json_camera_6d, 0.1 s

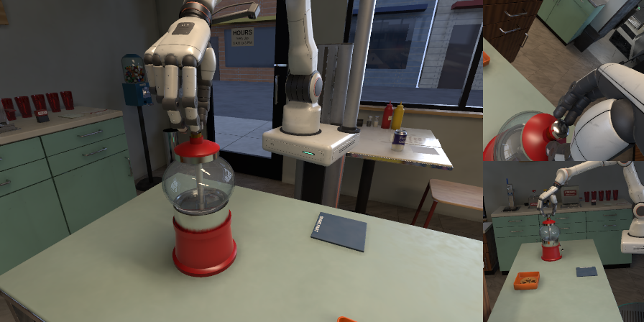R -92 -82 523, 0 93 38, -25 37 -90, 38, tips 22 36 176, 34 96 178, 9 96 177, -14 57 94, -31 56 85. Base. Camera 450, -1 -93 -38
{"arm": {"position": [-0.092, -0.082, 0.523], "rotation": [0.968, 0.095, -0.231, -0.250, 0.368, -0.896], "gripper": 0.038, "thumb": [0.022, 0.036, 0.176], "index": [0.034, 0.096, 0.178], "middle": [0.009, 0.096, 0.177], "ring": [-0.014, 0.057, 0.094], "little": [-0.031, 0.056, 0.085]}, "base": [0.000, 0.000, 0.000]}

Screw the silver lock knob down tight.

{"arm": {"position": [-0.093, -0.081, 0.522], "rotation": [1.000, -0.002, -0.009, -0.008, 0.372, -0.928], "gripper": 0.038, "thumb": [0.022, 0.036, 0.176], "index": [0.034, 0.095, 0.178], "middle": [0.009, 0.095, 0.177], "ring": [-0.014, 0.057, 0.094], "little": [-0.030, 0.056, 0.085]}, "base": [0.000, 0.000, 0.000]}
